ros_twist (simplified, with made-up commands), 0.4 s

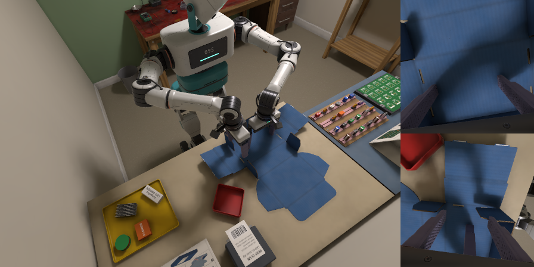R 542 -102 89, 2 15 -99, -100 0 -2, 89. L 526 36 15, 1 0 -100, 1 -100 0, 128. Base. Camera 906 -395 824, -56 21 -80, 47 87 -10

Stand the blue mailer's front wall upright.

right_twist: {linear: {x: 0.028, y: 0.002, z: -0.001}, angular: {x: 0.00, y: 0.00, z: 0.00}}
right_gripper: {position: 0.090}
left_twist: {linear: {x: 0.000, y: 0.000, z: -0.008}, angular: {x: 0.00, y: 0.00, z: 0.00}}
left_gripper: {position: 0.128}
cmd_vel: {linear: {x: 0.000, y: 0.000}, angular: {z: 0.000}}
